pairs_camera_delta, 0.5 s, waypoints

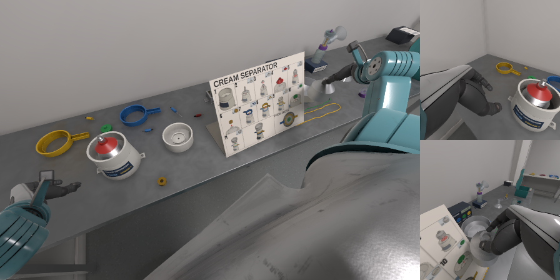R 434 -220 612, -36 8 93, 81 -48 35, 14, tips 15 26 124, 16 67 125, 7 45 63. L -372 114 434, 7 -3 100, 99 10 -7, 22, tips 15 -21 124, 15 -73 126, 6 -43 74. Base. Head -39 54. Camera 589, 0 -59 -80

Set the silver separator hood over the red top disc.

R: position x=-160 y=-23 z=-110 rotation rx=-0.1 ry=-17.8 rz=-24.3 grip=-13 thumb thumb_x=+1 thumb_y=+16 thumb_z=-4 index index_x=+1 index_y=-16 index_z=-5 middle middle_x=+0 middle_y=+0 middle_z=+0 | L: position x=+0 y=+0 z=+0 grip=+1 thumb thumb_x=-1 thumb_y=+0 thumb_z=+0 index index_x=+0 index_y=+0 index_z=+0 middle middle_x=+0 middle_y=+0 middle_z=+0 | base forward=+0 left=+0 turn_left=+0.0
